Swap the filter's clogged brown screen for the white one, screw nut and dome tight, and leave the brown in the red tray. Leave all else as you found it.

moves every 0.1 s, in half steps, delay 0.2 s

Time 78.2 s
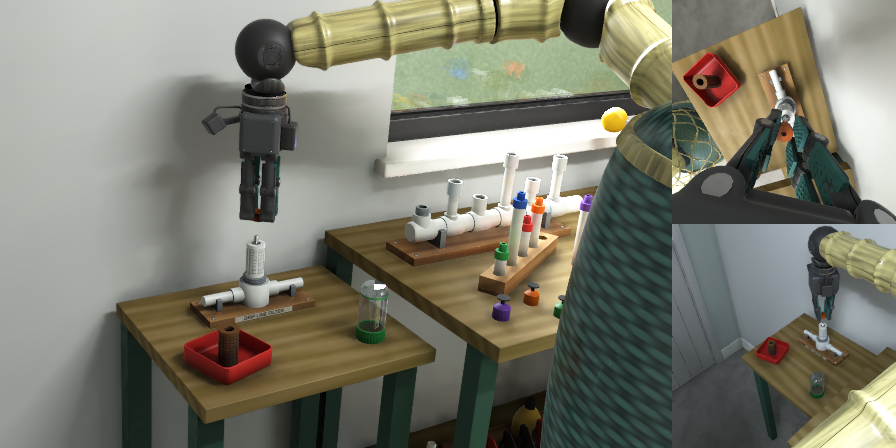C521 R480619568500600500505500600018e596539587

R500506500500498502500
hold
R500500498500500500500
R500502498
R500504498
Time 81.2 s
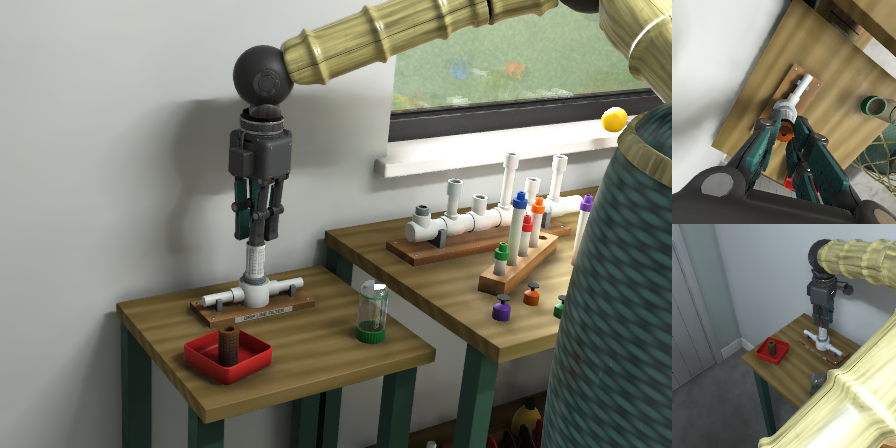C521 R480627568500600500569500428018e591524578

R498508498498610500500e481462467
R499508496500610500500e479462465
R499508496500610500500e477462462
R498508498498612500500e474460458
R498508498498612500500e472460453
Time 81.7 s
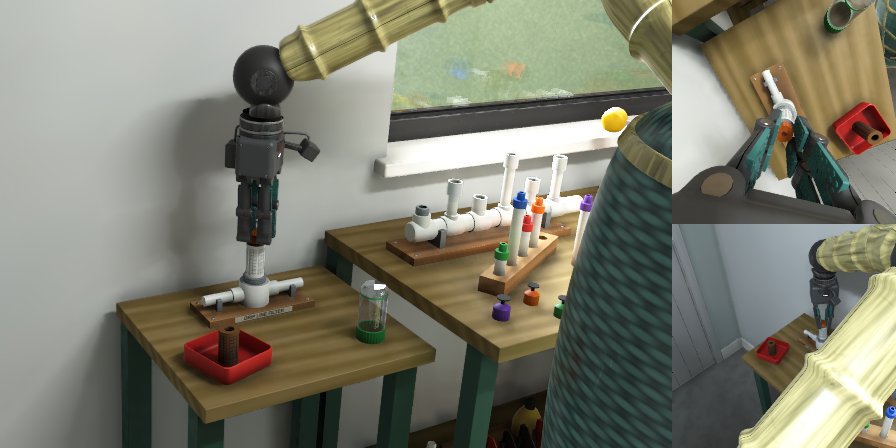C521 R480627568500600500466500406018e585511568

R498508498500610500500e471460451
R499508496500610500500e467462449
R499508496500612500500e466464444
R499508496500610500500
R499508496498610502500
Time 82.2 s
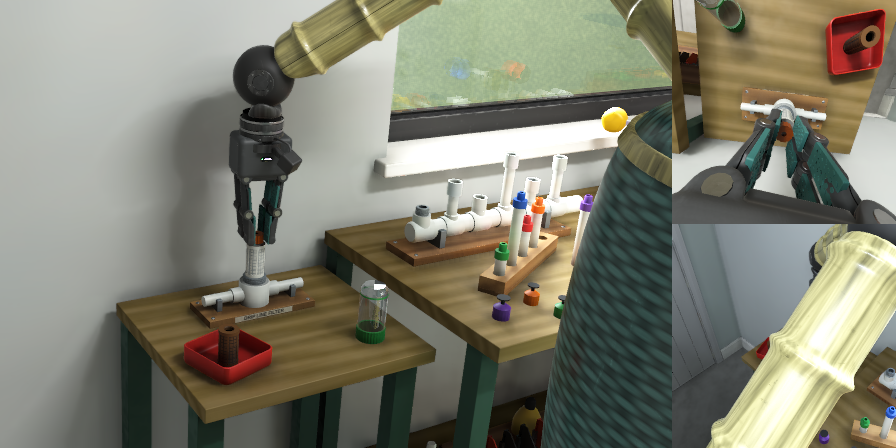C521 R480627568500600500402500480018e578500554

R499508496498610500500e459470435
R499508496500610500500e459476435
R499508496500596500500
R499506496500578500500
R499506496500548500500
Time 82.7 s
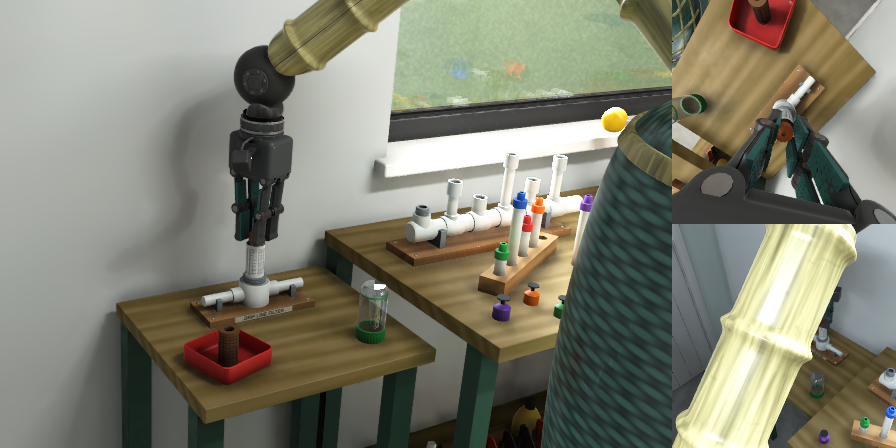C521 R480627568500600500430500571018e568493538

hold
hold
R498506498498498500515
R499506496500492500500
R500504498500470500500
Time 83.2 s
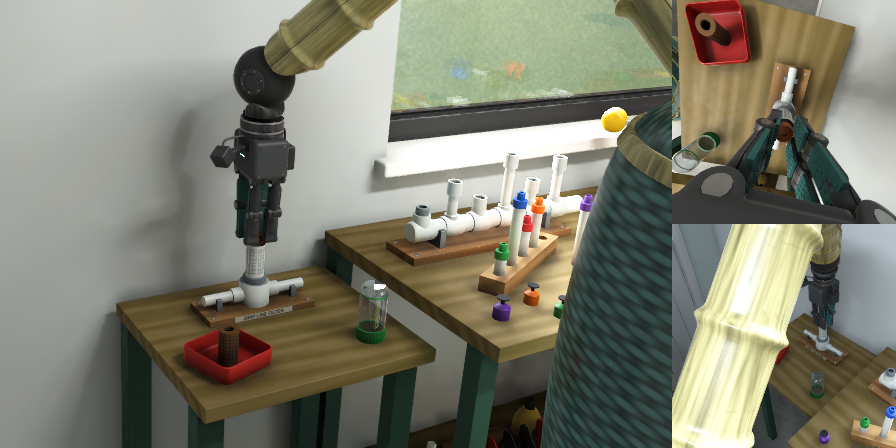C521 R480627568500600500452500588019e565492534

R500498500500446500500e524510540
R500498502500422500500
R500500500500404500500
R500500498500398500500e539528566
R500500500500396500500
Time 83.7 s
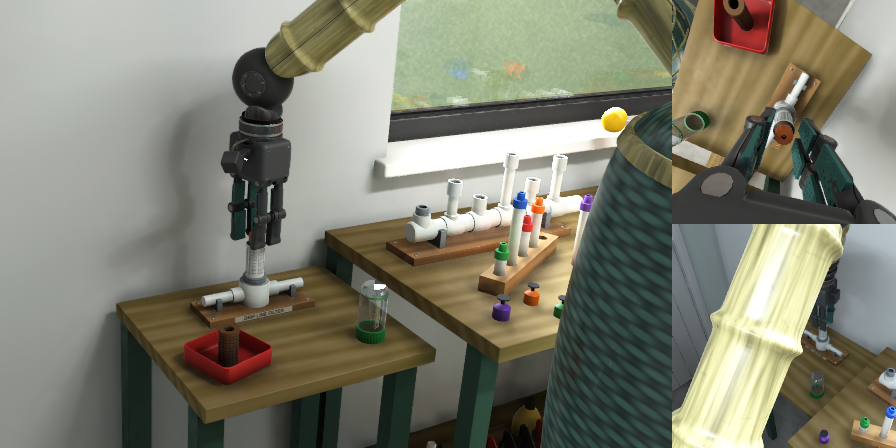C521 R480628568500600500418500557033e571495543

R502502502500396500500
R500500500500396500500e534536560
R500498498500396500500
R500500502500396500500e531542553
R500500500500396500500
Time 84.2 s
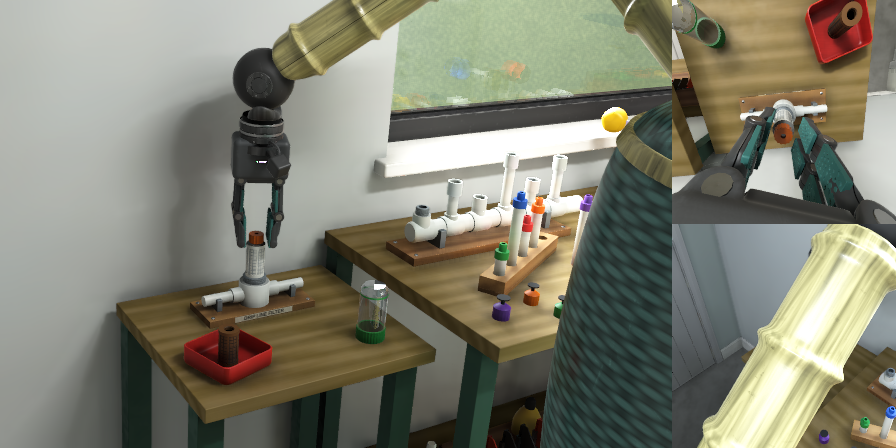C521 R480627568500600500407500464033e580504559

R500500500500396500500e526542546
R500498500500396500500
R500500500500396500500e520542539
R500500500500396500500
R500500500500396500500e517542533
